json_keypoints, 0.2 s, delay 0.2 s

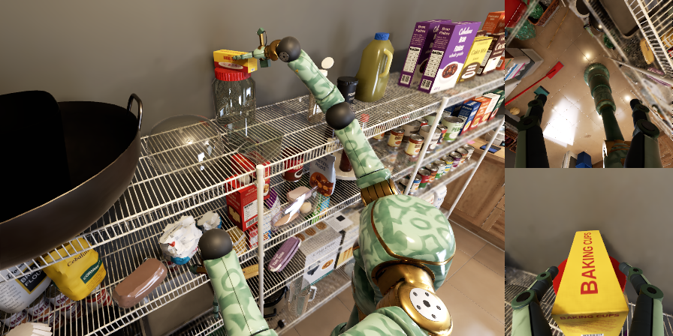R 486 -388 1952, 89 -41 -19, -42 -91 0, 64, tips 0 -38 96, 0 37 97. L 399 168 1545, 0 0 -100, 0 -100 0, 83, tips 0 50 96, 0 -49 97. Camera 244 457 2122, 21 -79 -57, -97 -24 -2
{"right": {"points": [378.9, -339.2, 1974.1, 503.4, -350.3, 1951.6, 468.6, -426.2, 1951.6], "thumb": [0.0, -37.8, 96.4], "index": [0.0, 36.7, 97.1]}, "left": {"points": [399.3, 167.6, 1665.1, 399.1, 116.1, 1545.0, 399.1, 219.3, 1545.1], "thumb": [0.0, 49.7, 96.4], "index": [0.0, -49.4, 96.7]}}

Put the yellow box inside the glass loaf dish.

{"right": {"points": [381.7, -341.6, 1966.9, 506.5, -351.3, 1944.5, 472.2, -427.9, 1943.9], "thumb": [0.0, -38.0, 96.3], "index": [0.0, 37.0, 97.1]}, "left": {"points": [398.8, 167.5, 1665.2, 398.8, 116.0, 1545.2, 398.7, 219.2, 1545.2]}}
